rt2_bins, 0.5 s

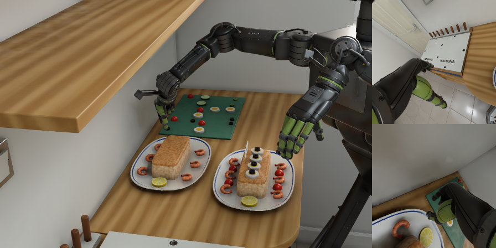R 389 -566 70, -7 1 -100, -27 -96 1, 20, tips 15 22 124, 15 72 126, 7 44 74, -10 40 66, -21 39 59. L 430 178 317, 0 0 -100, -100 0 0, 96, tips 15 12 123, 21 -106 124, 4 -106 125, -13 -107 122, -28 -104 102. Base. Camera 1171 916 858, -46 -78 -43, -85 52 -4

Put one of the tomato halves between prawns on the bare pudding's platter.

0 75 70 127 134 142 171 200 128 128 128 128 128 128 128 128 128 128 128 128 128 128 128 128 128 128 128 128 128 0 128 128 128 128 128 128 128 128 128 128 128 128 128 128 128 128 128 128
